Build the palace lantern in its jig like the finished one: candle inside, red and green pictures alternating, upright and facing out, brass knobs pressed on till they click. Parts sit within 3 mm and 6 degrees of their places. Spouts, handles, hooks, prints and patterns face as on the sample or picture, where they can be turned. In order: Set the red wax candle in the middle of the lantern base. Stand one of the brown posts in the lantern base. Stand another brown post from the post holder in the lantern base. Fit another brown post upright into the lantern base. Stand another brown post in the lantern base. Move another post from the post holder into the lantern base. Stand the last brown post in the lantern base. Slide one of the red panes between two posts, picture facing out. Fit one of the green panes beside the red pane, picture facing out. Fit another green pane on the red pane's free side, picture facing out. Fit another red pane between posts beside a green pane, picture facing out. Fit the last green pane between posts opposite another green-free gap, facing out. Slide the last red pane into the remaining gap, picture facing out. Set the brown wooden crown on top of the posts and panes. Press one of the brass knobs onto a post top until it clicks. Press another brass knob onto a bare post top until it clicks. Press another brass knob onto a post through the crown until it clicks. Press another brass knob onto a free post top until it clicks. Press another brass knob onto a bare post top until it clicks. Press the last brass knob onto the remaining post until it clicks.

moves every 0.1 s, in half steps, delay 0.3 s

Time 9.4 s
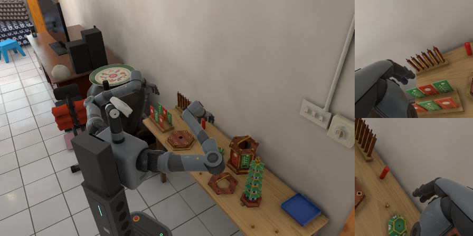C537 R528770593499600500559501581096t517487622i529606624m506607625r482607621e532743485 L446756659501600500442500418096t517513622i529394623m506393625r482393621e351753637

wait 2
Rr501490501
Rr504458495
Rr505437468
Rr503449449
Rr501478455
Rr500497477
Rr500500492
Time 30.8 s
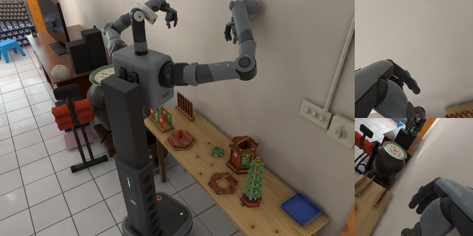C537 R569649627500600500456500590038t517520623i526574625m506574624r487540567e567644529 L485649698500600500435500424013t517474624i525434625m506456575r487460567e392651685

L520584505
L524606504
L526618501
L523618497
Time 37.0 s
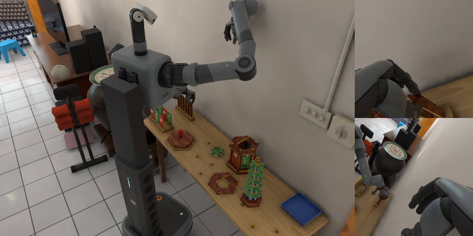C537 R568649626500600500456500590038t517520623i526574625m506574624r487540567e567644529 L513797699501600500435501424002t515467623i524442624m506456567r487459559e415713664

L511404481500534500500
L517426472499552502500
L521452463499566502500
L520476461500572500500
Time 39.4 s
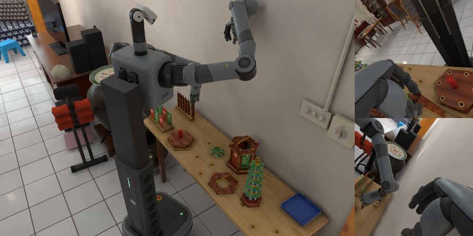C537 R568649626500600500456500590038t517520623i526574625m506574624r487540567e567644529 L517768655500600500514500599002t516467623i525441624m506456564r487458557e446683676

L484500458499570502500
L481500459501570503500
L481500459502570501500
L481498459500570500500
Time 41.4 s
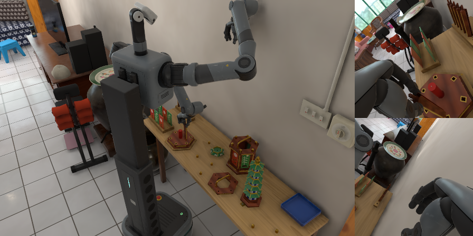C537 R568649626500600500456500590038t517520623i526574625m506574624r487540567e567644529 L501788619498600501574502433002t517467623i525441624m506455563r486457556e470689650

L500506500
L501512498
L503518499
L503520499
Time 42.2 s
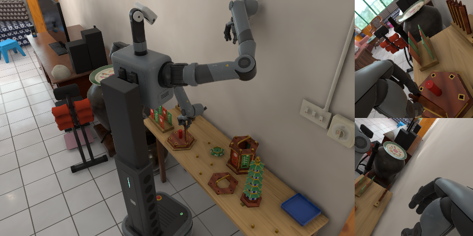C537 R568649626500600500456500590038t517520623i526574625m506574624r487540567e567644529 L502792618499600501574502433002t517467623i525441624m506455563r486457556e470691648

Le492510499
hold
hold
hold
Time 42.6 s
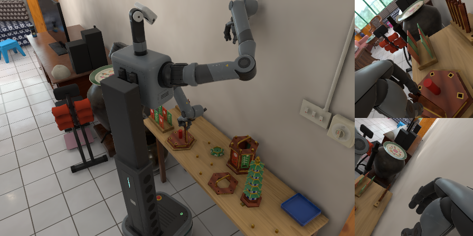C537 R568649626500600500456500590038t517520623i526574625m506574624r487540567e567644529 L502794618499600502574502433002t517467623i525441624m506455563r486457556e467696648

L499506502t504482494i498519492r500500501
L497512503t506473489i498527486m500500501
L497516503498500499500t506470487i498529484
L497520503499500497500i498529484
L497524503m500500499
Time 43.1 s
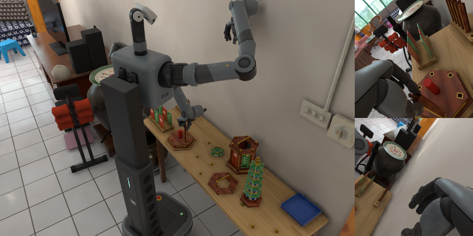C537 R568649626500600500456500590038t517520623i526574625m506574624r487540567e567644529 L502794619499600502574502433002t517467623i525441624m506455563r486457557e467696648

L497526501r500500499e490522489
L497526501e485528489
L499522502e486524492
Lt505471487i498528485
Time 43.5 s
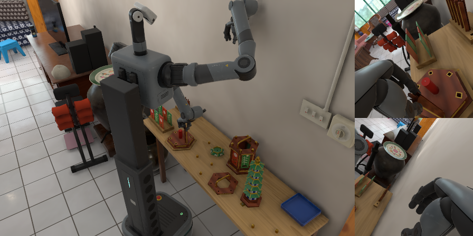C537 R568649626500600500456500590038t517520623i526574625m506574624r487540567e567644529 L501796619501600502574501433001t516466623i525442624m506455564r486457557e466697647

hold
L497516503
hold
Lt504478492i498522490
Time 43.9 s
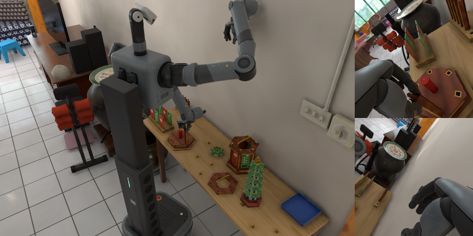C537 R568649625500600500456500590038t517520623i526574625m506574624r487540567e567644529 L501798619501600502574501433001t515466623i524443624m506455563r486457556e464701647

L497506503t501492498i499508497
L497500503t500501500i500499500
L499498502t501501500
L499496502t501501500i500498500
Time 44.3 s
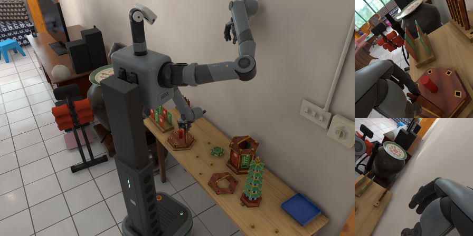C537 R568649626500600500456500590038t517520623i526574625m506574624r487540567e567644529 L501798619501600502575501433001t514466622i524442624m506455563r486457556e464701647

L498482499t501501500i500498500
L499462502500498500500t501504500i501495500m500500502r500501502
L500442509500488500500t502505500i501495501m500501506r500501505
L502432516500474500500m500500506r500501505
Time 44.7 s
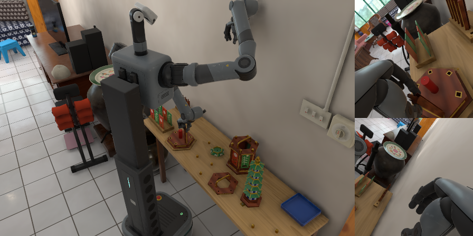C537 R568649626500600500456500590038t517520623i526574625m506574624r487540567e567644529 L501798619500600501574501433006t514470623i525440624m506455563r486457556e464700647

L502450529500456500500i500498501m500500506r500501505
L503474541500438500500t501500500i500499500m500500505r500501505
L504488546500430500500i500499500m500501505r500501505
L504490546500430500500
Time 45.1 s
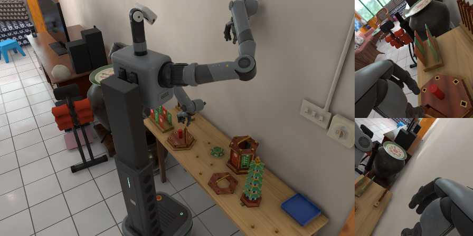C537 R568649626500600500456500590038t517520623i526574625m506574624r487540567e567644529 L501787621501600502580500441012t516474623i525435625m506456568r487458560e463696654

L504494546498430499500
L504496546498430499500
L503496547500428500500
L503496547500430500500
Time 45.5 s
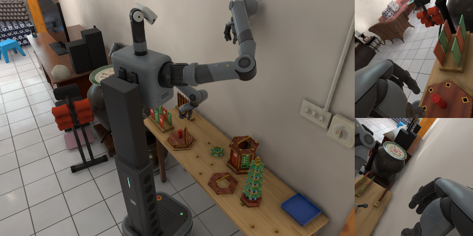C537 R568649626500600500456500590038t517520623i526574625m506574624r487540567e567644529 L502782631501600502600500492012t517474623i525434625m506456574r487459566e457696660

L504498546500430500500e467500525
L504498546500430500500e465498524
L504498546500430500500e459500523
L504498546501430498500e455502522
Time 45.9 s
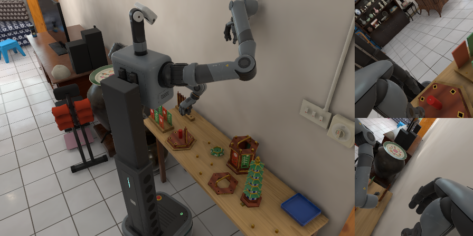C537 R568649626500600500456500590038t517520623i526574625m506574624r487540567e567644529 L503781641500600501590499544012t517474623i525434625m506456574r487459566e450698665

L503498543499430497500e453504521
L502500545499430497500e453504521
L502500545500430500500
L504498546500430500500
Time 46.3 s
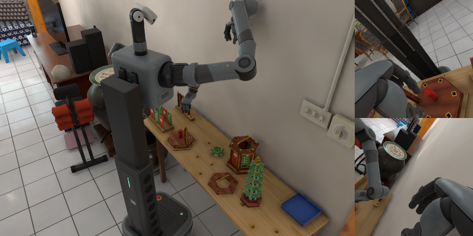C537 R568649626500600500456500590038t517520623i526574625m506574624r487540567e567644529 L504781651500600501555499584012t517474623i525434625m506456574r487459566e442698670

L504500546501430498500
L504502546501430498500
L504500544499432497500
L504500546499430497500e446498508
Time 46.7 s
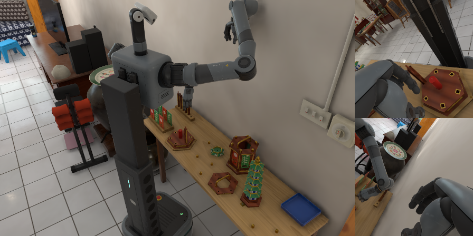C537 R568649626500600500456500590038t517520623i526574625m506574624r487540567e567644529 L505780661499600501505499600012t517474623i525434625m506456574r487459566e431698674

L502500545500430500500
L502502545500430500500
L504502544501430498500
L504502546501430498500
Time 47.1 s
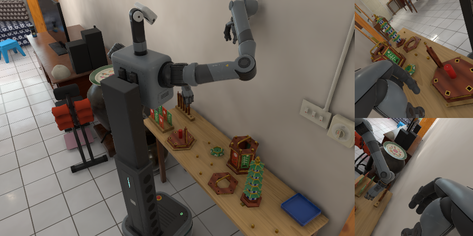C537 R568649626500600500456500590038t517520623i526574625m506574624r487540567e567644529 L506781671500600501453499589012t517474623i525434625m506456574r487459566e419699676

L503502543500430500500
L503502543500430500500
L504504544501430498500
L504506544501430498500
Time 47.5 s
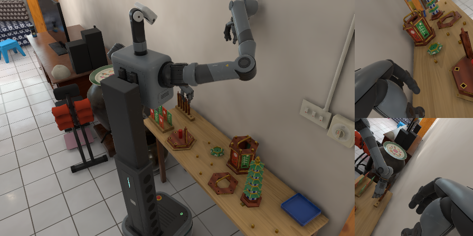C537 R568649626500600500456500590038t517520623i526574625m506574624r487540567e567644529 L506781681500600500415500553012t517474623i525434625m506456574r487459566e409699676

L504506544500430500500
L504506544502430501500
L506510545503428499500
L504514544502428501500
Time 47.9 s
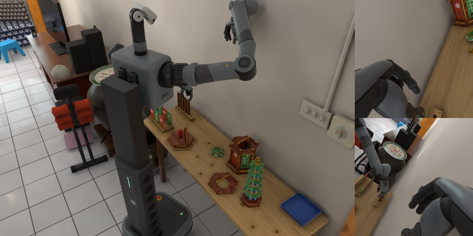C537 R568649626500600500456500590038t517520623i526574625m506574624r487540567e567644529 L507782691500600499400500503012t517474623i525434625m506456574r487459566e402702673

L504516544502430501500
L504522544502432501500
L504534535502444501500
L504544521504462502500
